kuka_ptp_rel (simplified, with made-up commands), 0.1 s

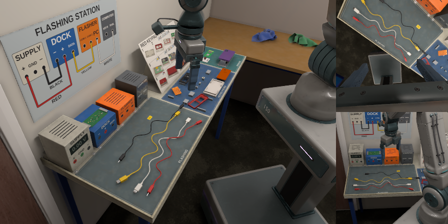R joints 1 16 -18 117 6 48 -23, 463 -123 287, 0 0 -100, 0 -100 0, 110. Torso joints 506. Base. Camera 695 462 666, -23 -73 -64, -96 26 5

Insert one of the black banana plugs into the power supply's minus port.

SET_base({forward 12.0, left 0.2, turn_left 2.33})
